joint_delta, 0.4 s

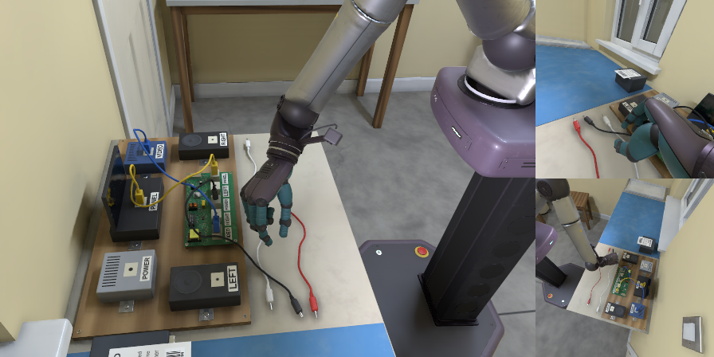R joints -26 57 -23 108 -66 -60 60, 493 210 76, -15 41 -90, 75 64 16, 12, tips 15 28 124, 15 65 125, 6 44 74, -10 40 66, -21 39 59. Torso joints 710. Base. Camera 545 690 656, -5 -74 -68, -100 4 3

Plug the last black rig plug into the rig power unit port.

R485530579511624547637499t500500500i500500500m500500500r500500500l501500500 B500500500
